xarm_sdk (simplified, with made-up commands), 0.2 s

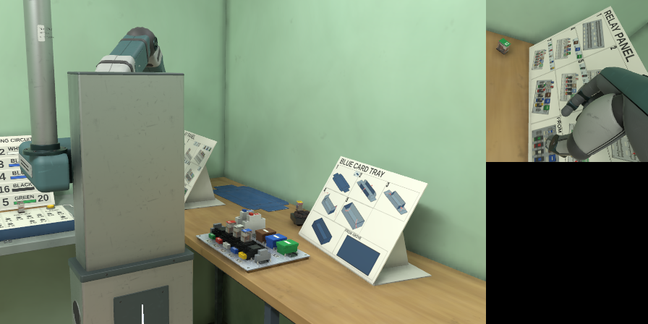R 633 -406 201, -1 7 -100, 75 -65 -5, 19, tips 15 23 125, 15 70 125, 6 43 74. Base. Camera -1173 373 556, 83 -52 -19, -53 -85 2
arm.set_servo_cartesian([633.5, -405.8, 201.4, -176.9, -2.9, 48.9])
arm.set_gripper_position(167)
arm.move_thumb(15.2, 22.8, 124.6)
arm.move_index(15.5, 70.4, 125.4)
arm.move_middle(6.4, 43.0, 73.7)
base.move(0.0, 0.0, 0.0)

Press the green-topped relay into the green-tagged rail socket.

arm.set_servo_cartesian([692.5, -389.6, 206.3, -177.2, -3.3, 51.9])
arm.move_thumb(15.3, 22.8, 124.7)
arm.move_index(15.7, 70.4, 126.0)
arm.move_middle(6.4, 43.1, 73.7)
